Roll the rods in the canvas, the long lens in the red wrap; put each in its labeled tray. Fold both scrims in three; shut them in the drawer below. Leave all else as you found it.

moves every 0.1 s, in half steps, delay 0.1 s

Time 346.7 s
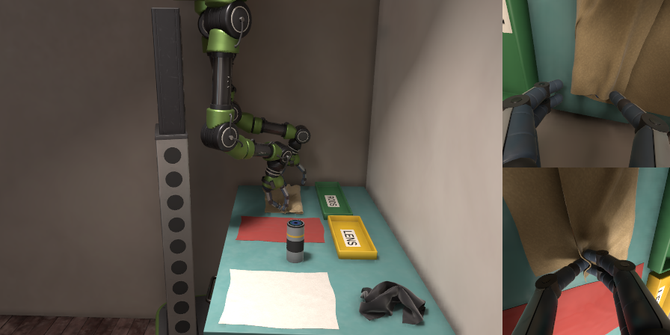C517 R533667666534594498594466494000t500496646i512505647m488505647e473578609 L551663732517599499402517506068t500543646i512458647m488458646e477577727

R495492496499500502500t500492499i500509499m500509499 L500494500t500488500i500512500m500512500
R494488493t500481500i500514500m500515500 L498490499t500488500i500512500m500512500
R494484493500498504500t500479501i500521500m500516500 L498486499t500496500i500503500m500503500
R494484493500498504500t500483501m500516501 L498486499t500489497i500508498m500508498
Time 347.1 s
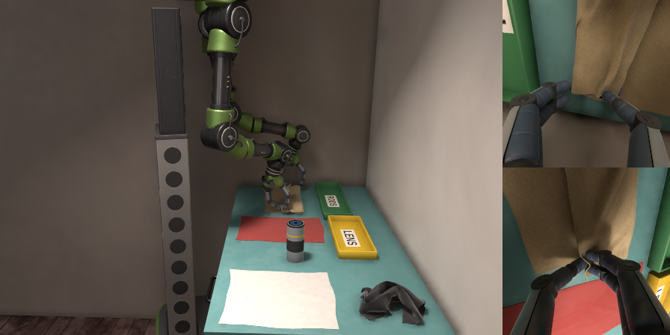C517 R532666666533594497594466494012t500485645i512514647m488514646e473578608 L551662732518598499402518506041t500530646i512471647m488471647e477578727

R496482494500498504500t500492500i500509499m500509500 L497486501t500498500i500502500m500501500
R496484494500500506500t500498500i500502500 L496486500t500490498i500508499m500507499
R495482496500500506500m500501500 L496486500t500502501i500500501m500501501
R494482498500500506500 L494488500
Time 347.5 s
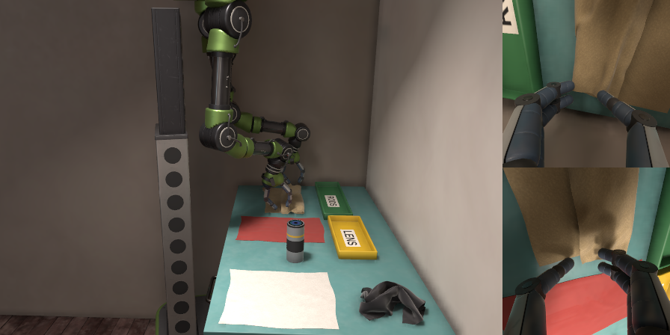C517 R531663665530595498595470495035t500473645i512525646m488525646e472578608 L551660733518598499402518506029t500522644i512477646m488475646e476578727

R496484498500500504500 L494490500
R496490498 L496492500
R498494499
hold
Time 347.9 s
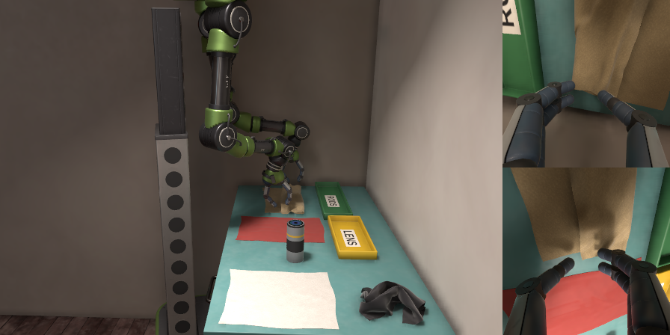C517 R531661664528596498596472495034t500474645i512525646m488525646e472578608 L551658733518598499402518506034t500526645i512475647m488475647e475578727

R498498499
hold
hold
R494496504501500503500 L489498500
R490492509501500507500 L478496500
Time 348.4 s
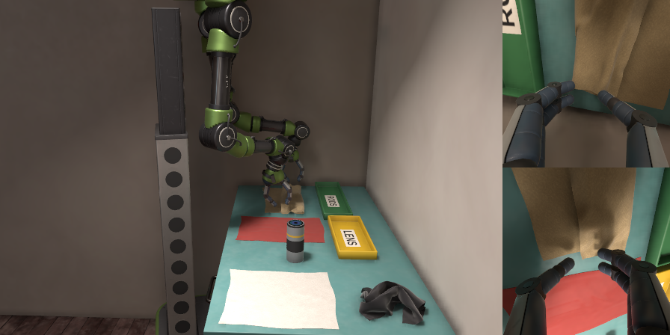C517 R531661664528596498596472495034t500474645i512525646m488525646e472578608 L551658733518598499402518506034t500526645i512475647m488475647e475578727

R484488517502500512500 L461496499499500502500
R478486526502500516500 L449496498
R474488530501500518500 L438498498501500503500
R475490533501500518500 L436498497501500503500
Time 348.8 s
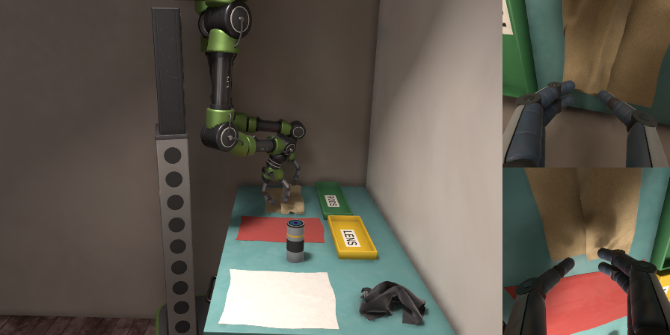C517 R528659668520598499598480494034t500474645i512525646m488525646e474578610 L543657733517599498402517506034t500526645i512475647m488475647e467579726

R478496532501500518500 L437500495502500505500
R479500535500500515500 L440502494501500507500
R481506535501500513500 L440508492501500509500
R483510536502500512500 L440514492501500509500
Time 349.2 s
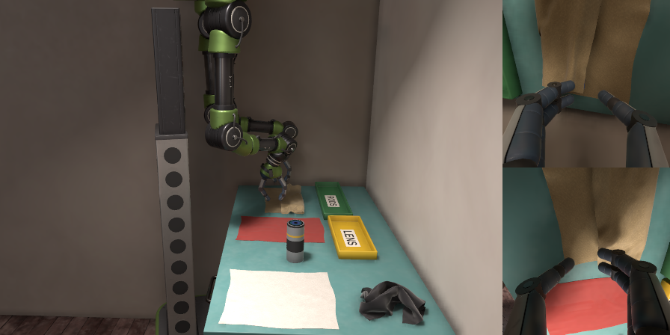C517 R524659674511599499599489494034t500474645i512525646m488525646e478579613 L533658732513599499401513506034t500526645i512475647m488475647e459579726

R483516536502500512500 L441520491500498511500
R485520535502500512500 L444526489502498512500
R488520530 L454524490500500511500
R493516523500502506500 L464520492
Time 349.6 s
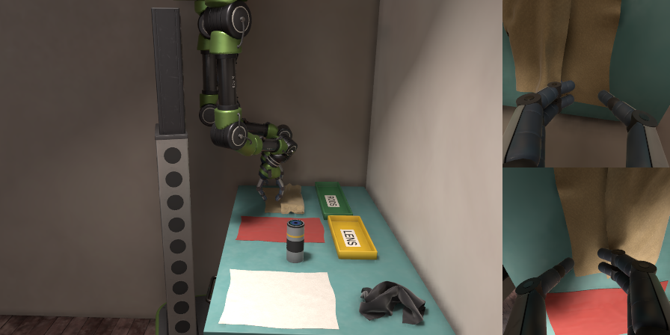C517 R522662680505600500600495494034t500474645i512525646m488525646e482579618 L524662730507600500400507506034t500526645i512475647m488475647e455579725

L479512493500500504500
R496504505501500503500
L496500498
hold
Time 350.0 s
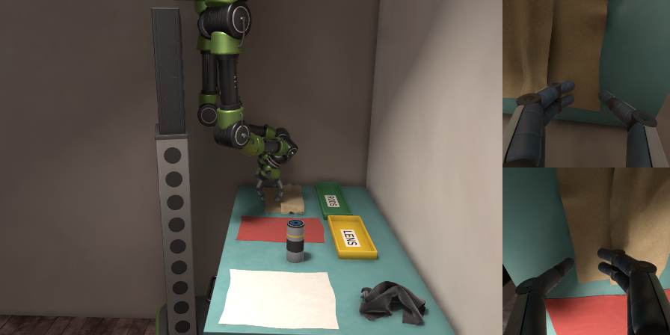C517 R521663682503600500600497494034t500474645i512525646m488525646e483579619 L521663730505600500400505506034t500526645i512475647m488475647e454579725

hold
R500502500 L500502500
R502506501 L501506498
R503512499 L503510499499502502500
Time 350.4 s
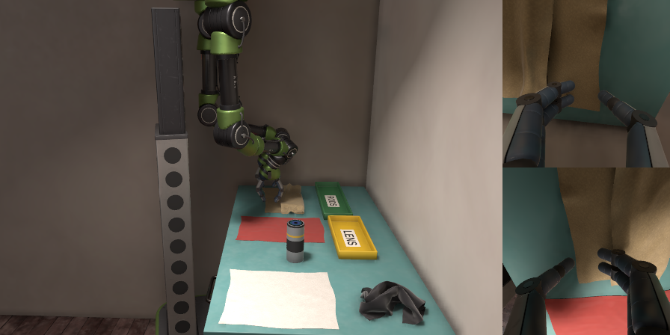C517 R521664682503600500600497494034t500474645i512525646m488525646e484579619 L521664730505600500400505505034t500526645i512475647m488475647e455579725

R503516497 L503514499500502504500
R503518497 L504518500
R505518498 L504520500500500504500
R503516499 L504516500
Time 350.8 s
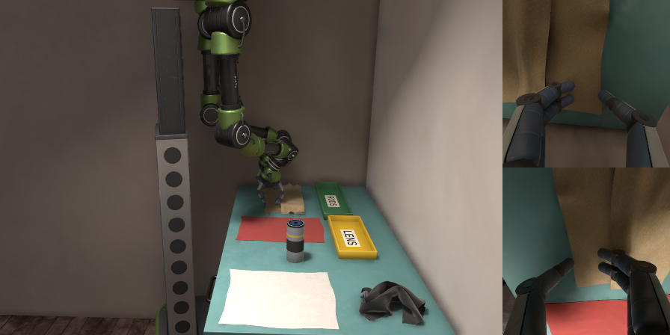C517 R522667682503600500600497494034t500474645i512525646m488525646e485579621 L522667730503600500400503506034t500526645i512475647m488475647e458579725

R503512499 L503512499
R500506500500500500500
R500502500
hold
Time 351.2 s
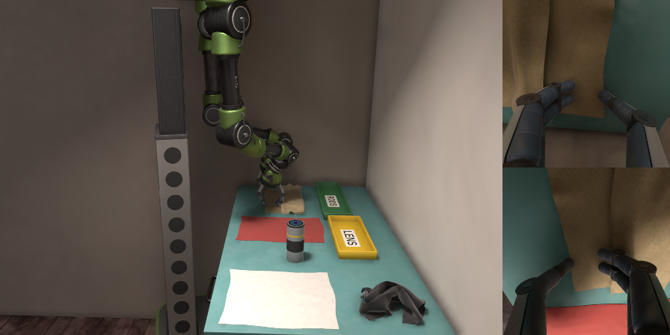C517 R523668682502600500600498494034t500474645i512525646m488525646e485579621 L523668730502600500400502506034t500526645i512475647m488475647e459579726

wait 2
R498502499 L498502499
R498506499 L498504499
R498508499 L498506499
R498508499 L498506499
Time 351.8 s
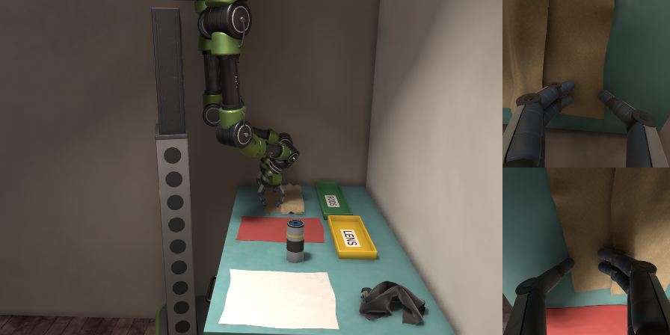C517 R523669682502600500600498494034t500474645i512525646m488525646e486579622 L523669730502600500400502506034t500526645i512475647m488475647e460579726

L498506499
R499506497
R499506497500500500500
hold
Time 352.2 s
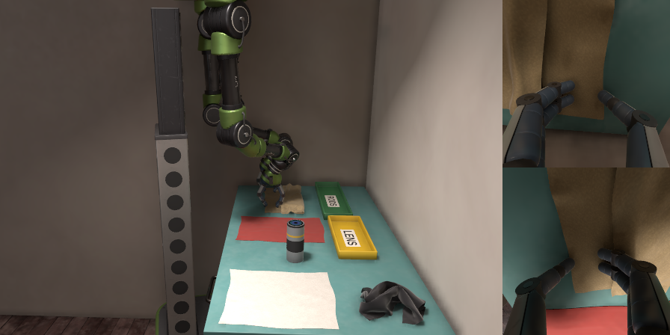C517 R522669682502600500600498494033t500474645i512525646m488525646e486579622 L522669730502600500400502506033t500526645i512475647m488475647e460579726

Rt500499501 Lt500501501
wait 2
R501504498t500504500i500495500m500496500 L500504500t500496501i500505500m500505500
L503504499t500496500
R503504497t500505500i500495500m500496500 L504504500t500495500i500505500m500505500
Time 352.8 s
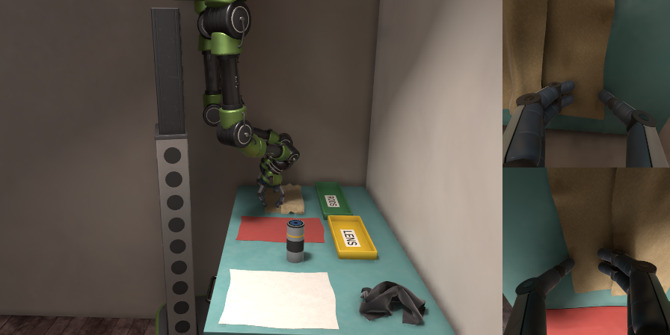C517 R523669682501600500600499494031t500475645i512523647m488523646e486579622 L522669730501600500400501506030t500525646i512477647m488477647e460579726

R505504498i500495500m500496500 L505504498t500495500i500505500m500505500
R505504498t500504500i500495500m500496500 L504504500t500495500i500505500m500505500
R505504498t500505500i500495500m500496500 L504502500t500496500i500505500m500505500
R505504498i500495500m500496500 L504504500t500496500i500505500m500505500
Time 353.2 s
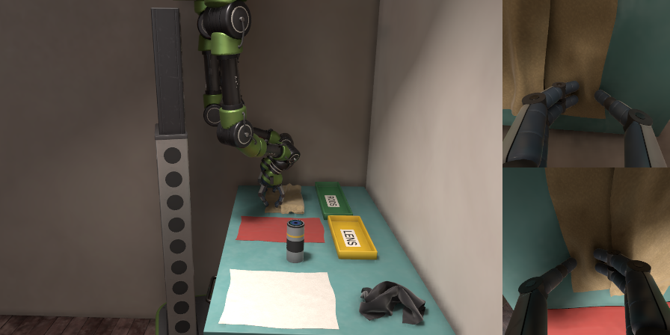C517 R523669682502600500600498494023t500478645i512518647m488519646e486579622 L523669730502600500400502506019t500519645i512483647m488483647e461579726

R505504498t500505500i500495500m500496500 L504504500t500496500i500505500m500505500
R505504498t500504500i500495500m500496500 L504504500t500496501i500505500m500505500
R505504498t500504500i500495500m500496500 L503502499t500496501i500505500m500505500
Rt500504500i500495500m500496500 L503504499t500496500i500505500m500505500
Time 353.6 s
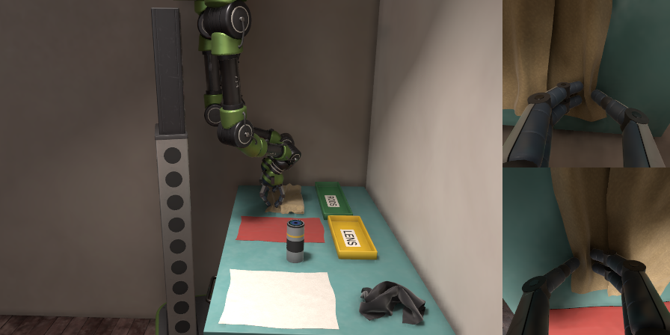C517 R524669682502600500600498494014t500483645i512513647m488514646e487579623 L524669730502600500400502506009t500514645i512488647m488488647e462579726

R504504500t500504500i500495500m500496500 L505504498t500495500i500506500m500505500
R503504499t500504500i500495500m500496500 Lt500495500i500506500m500505500
Rt500504500i500495500m500496500 Lt500498500i500506500m500505500
Rt500504500i500495500m500496500 L500504500t500501500i500506500m500506500
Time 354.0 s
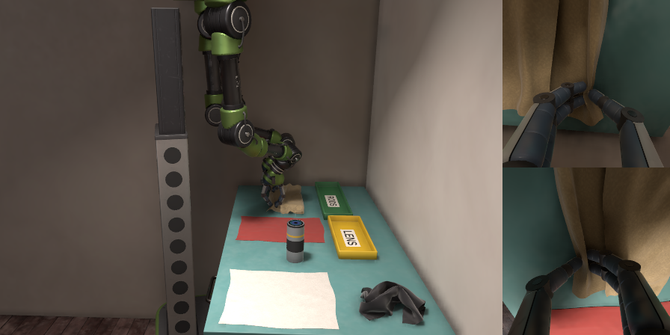C517 R525669682502600500600498494005t500487645i512507647m488510646e487579623 L525669729502600500400502506000t500510646i512493647m488493647e463579726

Rt500504500i500495500m500496500 Li500506499m500506499
Rt500504500i500495500m500496500 Lt500491496i500507496m500507496
Rt500505500m500495500 L496504500t500481492i500512493m500512493
Rt500505500i500499500m500495500 Lt500476487i500517490m500516490
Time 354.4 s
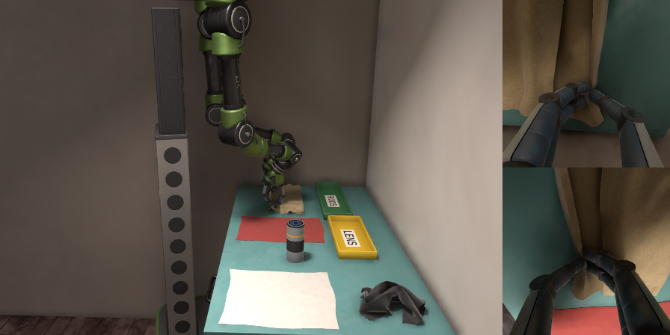C517 R525669682502600500600498494000t500490646i512504647m488506647e487579623 L525669729502600500400502506000t500510645i512497646m488497646e463579726

Rt500506500m500495500
Rt500510495i500491496m500493496
Rt500518490i500483492m500485492 Li500516491
Rt500525485i500478489m500480489
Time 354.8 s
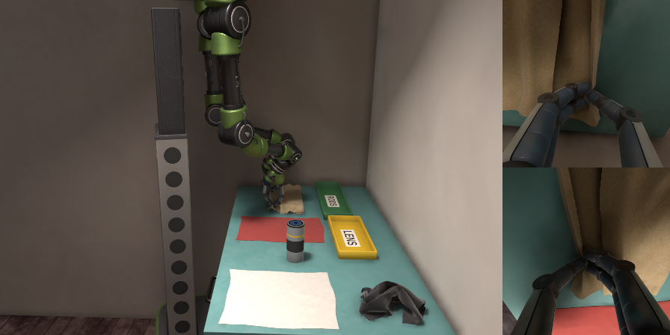C517 R525669682502600500600498494000t500491646i512504647m488505647e487579623 L525669729502600500400502506000t500508644i512497646m488497646e463579726

R499506497
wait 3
R499502497 L500498500
R499500497 L500492500
R500494500499500497500 L503486499501500498500
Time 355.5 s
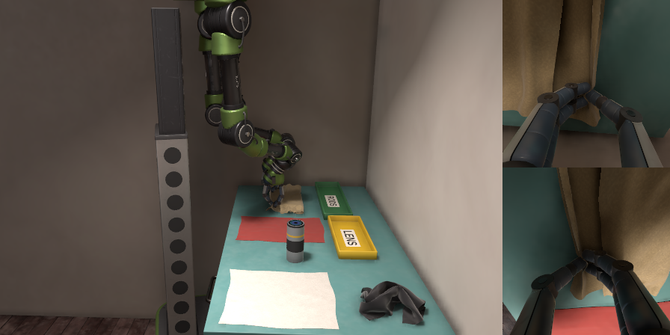C517 R525669682502600500600498494000t500491646i512502647m488504647e487579623 L525669729502600500400502506000t500508644i512497646m488497646e463579726

R500488500 L503480499
R503482499 L505476498500500496500t500479489
R503482497499500497500 L508474497500500496500
R505482498500500496500 L512476498500500494500
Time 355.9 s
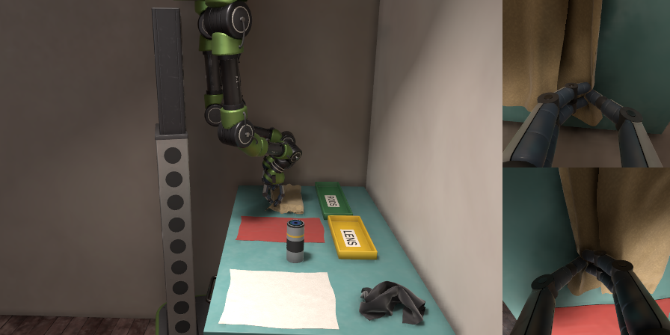C517 R526667682503600500600497494000t500491646i512502647m488504647e486579622 L526666729504600500400504506000t500508644i512497646m488497646e461579726

R507484499 L514478497500500494500
R510486498 L516480498
R512486498501500498500 L518482499500500496500
R514488497 L520484498500500496500
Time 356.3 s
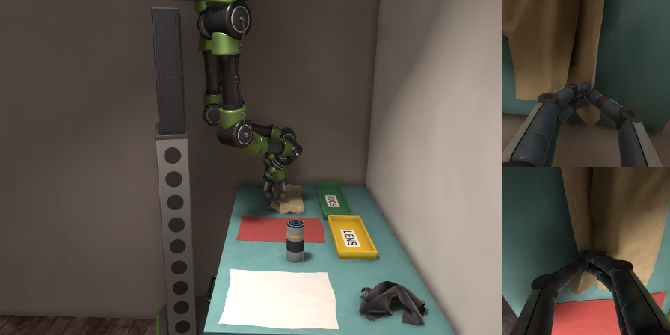C517 R527665682505600500600495494000t500491646i512502647m488504647e486579622 L529662729507600500400507506000t500508644i512497646m488497646e461579726

R514488497499500497500 L520486498500500496500
R516492498499500497500 L522488498500500496500
R516494498 L524492499500500496500
R516496498 L525496497
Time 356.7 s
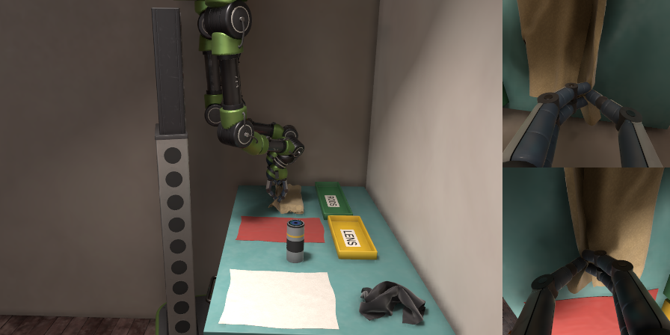C517 R530663681506600499600494494000t500492646i512502647m488504647e487579623 L533660729509600500401509506000t500508644i512497646m488497646e463579726

R518496499 L527498498
R518498499 L525498497
R518498499 L524500499
R514500497 L520500498
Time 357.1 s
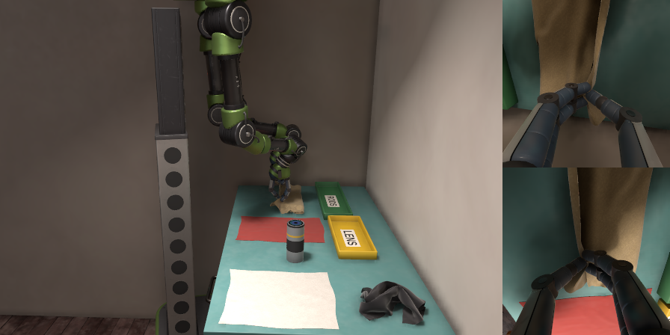C517 R534662681506600500600494494000t500492646i512502647m488504647e489579624 L538660728510599500401510506000t500508644i512497646m488497646e467579726

R510498498 L513500499
R505498498501500498500 L507500499
R501498498
hold
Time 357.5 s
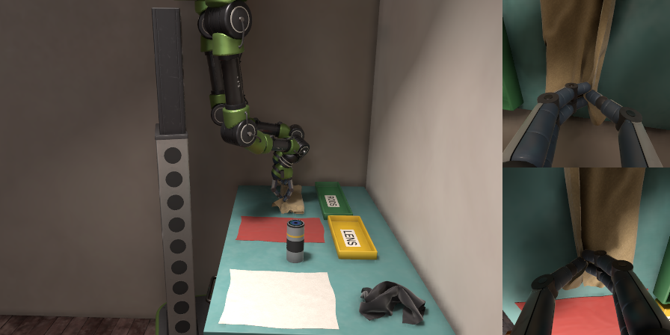C517 R535662681507600500600493494000t500492646i512502647m488504647e489579624 L540660728510600500401510506000t500508644i512497646m488497646e469579726

hold
hold
hold
hold
hold
hold
L498498499
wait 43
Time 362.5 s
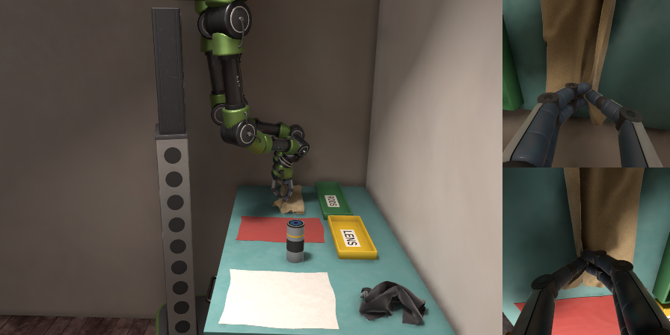C517 R535662681507600500600493494000t500492645i512502647m488504647e489579624 L540660728510599500401510506000t500508644i512497646m488497646e469579726

hold
hold
hold
hold
hold
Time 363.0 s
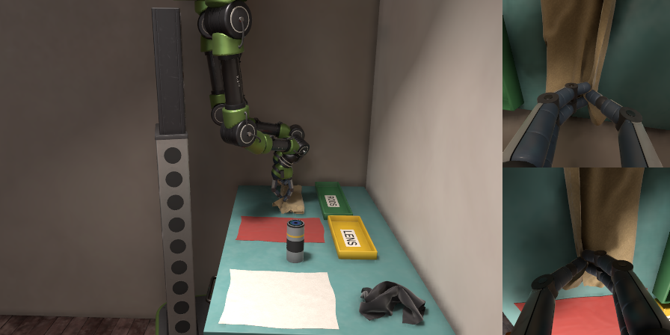C517 R535662681507600500600493494000t500492645i512502647m488504647e489579624 L540660728510599500401510506000t500508644i512497646m488497646e469579726

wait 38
R501500498 L503498499
R504500500499500502500 L504498500
R512498498 L512500498499500502500
R515498500 L516502498
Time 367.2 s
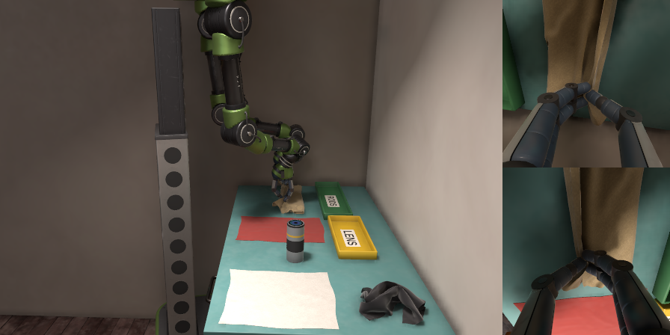C517 R536662681506600500600494494000t500492645i512502647m488504647e490578625 L541660728510600499401510506000t500508644i512497646m488497646e470579726

R518498499500500504500 L520502498500500504500
R520498498 L520502498
R520498498500500504500 L519502497500500504500
R520500498 L519502497500500504500
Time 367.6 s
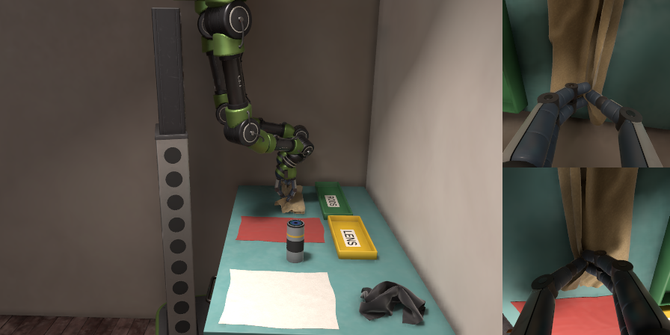C517 R540662681504600500600496494000t500492645i512502647m488504647e493578627 L545661728507600499400507506000t500508644i512497646m488497646e475578726

R520500498500500504500 L519502497500500504500
R519502497 L518504499500500504500
R520502500500500504500 L520506500500500506500
R518504499 L518508499500500506500
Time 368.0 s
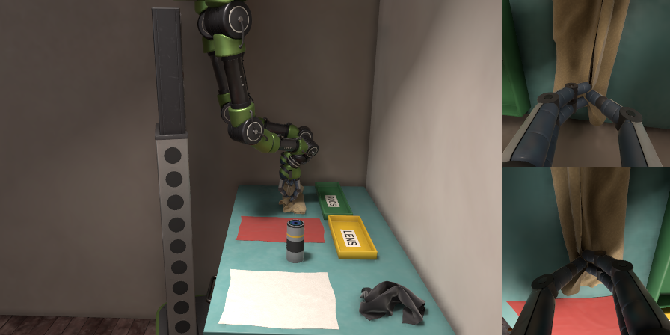C517 R543663681502600500600498494000t500492645i512502647m488504647e496577629 L548662728504600499400504506000t500508644i512497646m488497646e481577726

R516504498 L516506498500500504500
R512502498499500502500 L510504498501500503500
L505502498
hold
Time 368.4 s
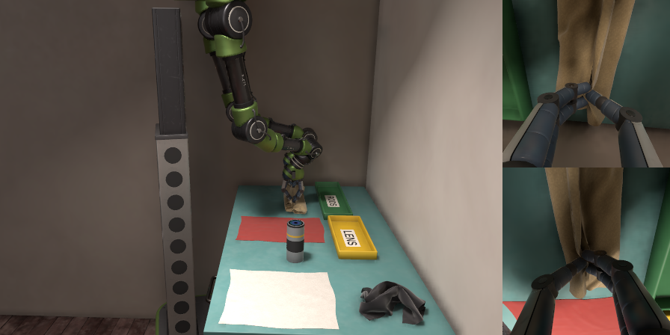C517 R546663681500600500600500494000t500492645i512502647m488504647e499577630 L550663727502600500400502506000t500508644i512497646m488497646e486576726

hold
hold
hold
hold
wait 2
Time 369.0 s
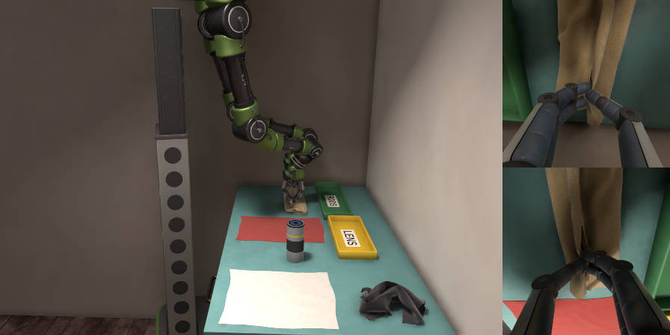C517 R546663681500600500600500494000t500492645i512502647m488504647e499576631 L550663727502600500400502506000t500508644i512497646m488497646e486575726

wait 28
R496498500 L494498500
R489498500 L488498502
R480498500501500498500 L480496502499500497500
R474498500 L473496502500500496500
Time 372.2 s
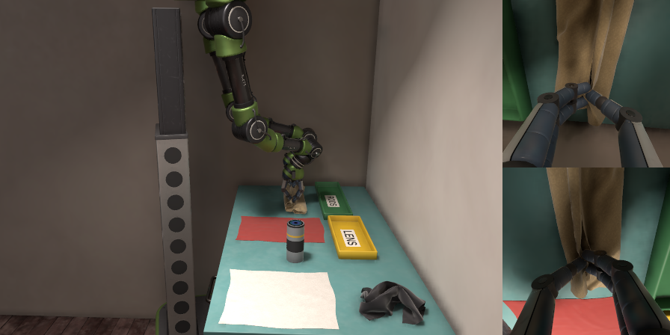C517 R544663681500600500600500494000t500492645i512502647m488504647e498577630 L549663728502600500400502506000t500508644i512497646m488497646e484576726

R470498500 L465496501500500494500
R468498499501500498500 L465496501500500494500
R468498499502500496500 L464496502
R467498501 L465498501500500496500
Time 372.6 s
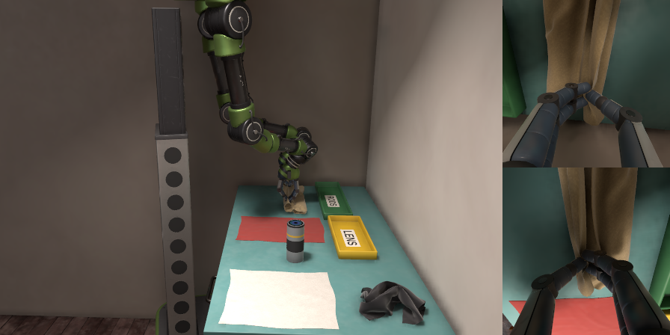C517 R539663681502600500600498494000t500492645i512502647m488504647e494578627 L544662728506600500400506506000t500508644i512497646m488497646e476578726

R469498502 L465498501500500496500
R469500502499500497500 L465498501500500496500
R469500502 L467500501
R468502499499500497500 L467502501
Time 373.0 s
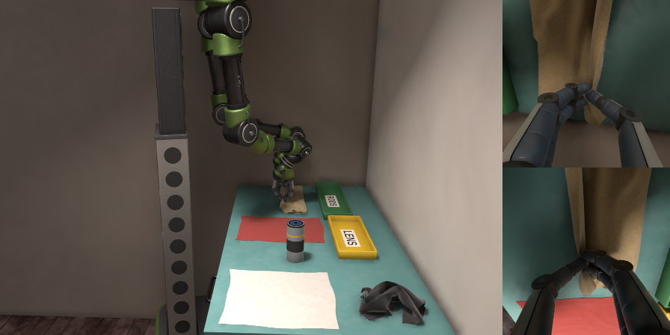C517 R534663681503600500600497494000t500492645i512502647m488504647e490578625 L538662728508600499400508506000t500508644i512497646m488497646e469579726

R468504499501500498500 L467504501501500498500
R470506500501500498500 L469504502
R474506500501500498500 L471506501
R482504501 L480504500
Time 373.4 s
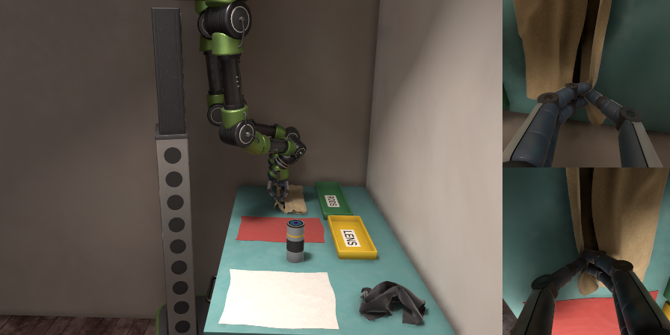C517 R530664682504600500600495494000t500492645i512502647m488504647e487579623 L533663729509600500401509506000t500508644i512497646m488497646e464579726

R489502500
L494500500
hold
hold
R498498499
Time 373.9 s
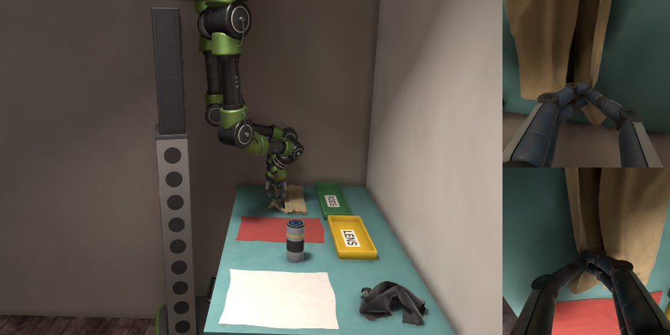C517 R528664682505600500600495494000t500492645i512502647m488504647e487579622 L532663729509600500401509506000t500508644i512497646m488497646e462579726

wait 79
R498496499501500498500 L498494499
R498490499 L498488499499500497500
R498482499500500496500 L498480499500500496500
R499476497 L496474498499500493500
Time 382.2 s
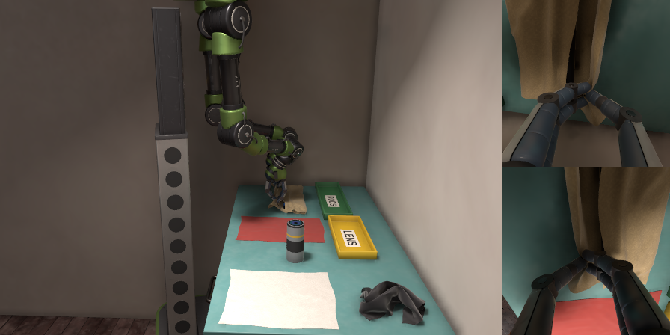C517 R528663682505600500600495494000t500492645i512502647m488504647e486579622 L532662729509600499401509506000t500508644i512497646m488497646e461579726

R499476497500500496500 L496474500499500491500
R501476498500500496500 L496474498499502491500
R503480499500500496500 L500478500499500491500
R504482500500500496500 L505482498500500494500
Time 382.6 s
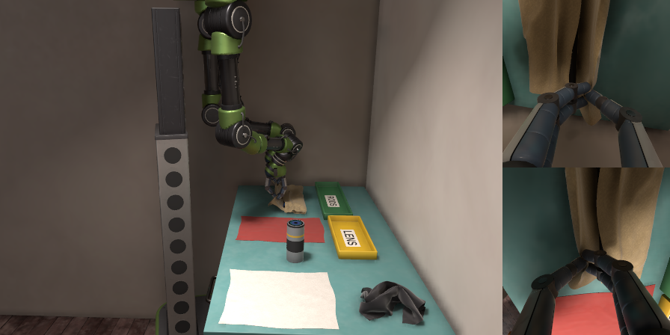C517 R529659682508600500599492494000t500492645i512502647m488504647e484579620 L532658729514599499401514506000t500508644i512497646m488497646e457579725

R511486500 L513486499500500496500
R516488498499500497500 L522488498
R522492498499500497500 L527492498501500498500
R523494497 L527494498501500498500
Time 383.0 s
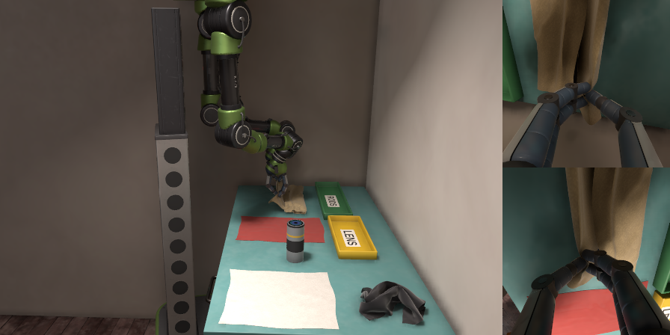C517 R531657682510600499599490494000t500492645i512502647m488504647e485579621 L534656729516599499402517506000t500508644i512497646m488497646e459579726

R525496497 L527496498
R522496498 L527498498
R522498498 L525500497499500502500
R520500498 L525502497
